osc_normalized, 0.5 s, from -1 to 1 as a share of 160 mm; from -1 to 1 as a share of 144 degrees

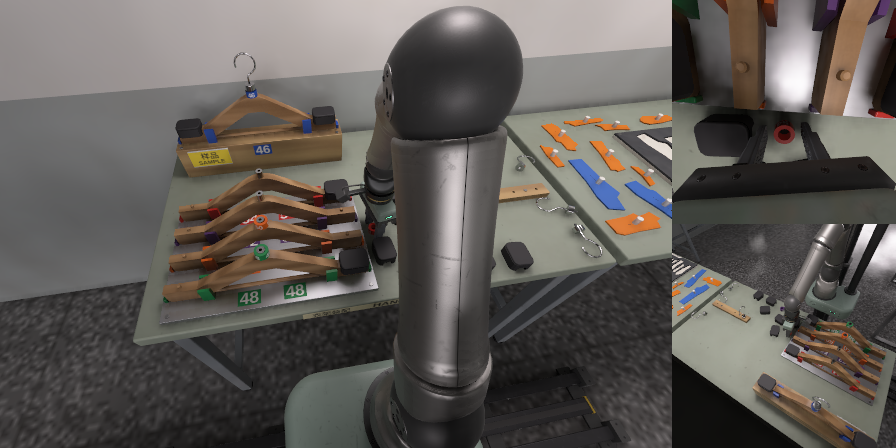R 452 -34 15, 0 0 -100, 98 18 0, 46. Base. Camera 7 138 626, 61 -10 -79, -16 -99 0

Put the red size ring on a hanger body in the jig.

[0.002, 0.003, 0.034, 0.000, 0.000, 0.000, 1.00, 0.000, 0.000, 0.000]
